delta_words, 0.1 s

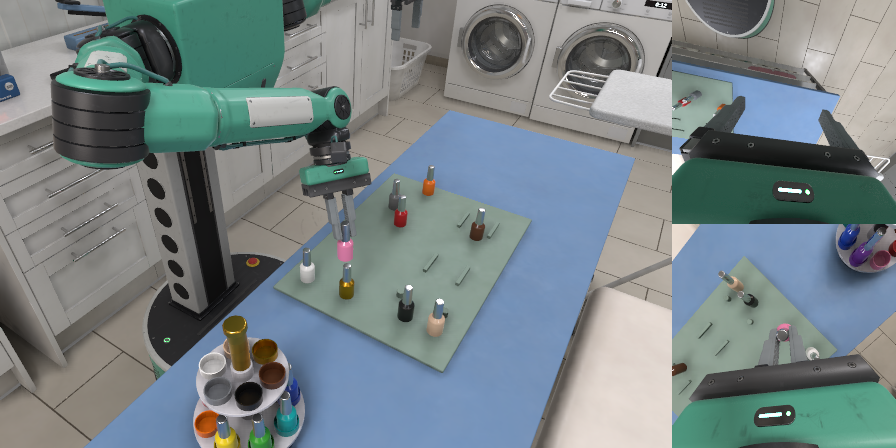R 18 560 704, 17 89 -43, -93 1 -36, 15. L 182 411 1346, 1 100 0, 52 0 85, 110. Base. Camera 721, 0 61 79, 100 -1 0

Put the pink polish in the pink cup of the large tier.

R left 42 down 2 near 38 tipaway 0 close 15 L right 0 tipaway 0 B500500500
